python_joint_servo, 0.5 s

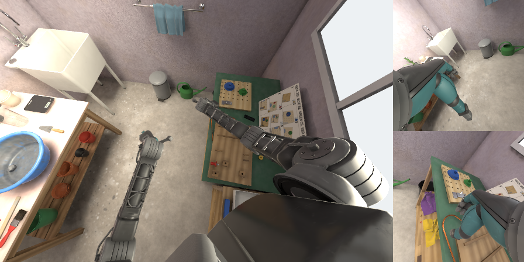R joints 16 18 -12 62 -17 -82 97, 494 -454 110, -6 -1 -100, 1 -100 1, 49, tips 15 15 124, 23 79 125, 7 79 125, -10 41 66. L joints 29 14 -57 98 1 -81 58, 507 -3 280, 0 0 -100, -100 0 0, 96, tips 15 12 123, 21 -106 124, 4 -106 125, -13 -107 122. Torso joints 653. Base. Camera 201 -37 971, 27 -24 -93, -67 -74 0
right.servo_j([0.283, 0.319, -0.201, 1.084, -0.294, -1.437, 1.689])
right.gripper.move(0.049)
right.move_thumb(0.015, 0.015, 0.124)
right.move_index(0.023, 0.079, 0.125)
right.move_middle(0.007, 0.079, 0.125)
right.move_ring(-0.010, 0.041, 0.066)
left.servo_j([0.503, 0.249, -0.999, 1.707, 0.014, -1.421, 1.017])
left.gripper.move(0.096)
left.move_thumb(0.015, 0.012, 0.123)
left.move_index(0.021, -0.106, 0.124)
left.move_middle(0.004, -0.106, 0.125)
left.move_ring(-0.013, -0.107, 0.122)
torso.move(0.653)
base.move(0.000, 0.000, 0.000)

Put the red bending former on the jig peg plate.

right.servo_j([0.283, 0.321, -0.199, 1.085, -0.293, -1.435, 1.687])
right.move_index(0.024, 0.079, 0.125)
left.servo_j([0.505, 0.244, -1.000, 1.703, 0.012, -1.421, 1.018])
base.move(-0.059, 0.074, 0.123)
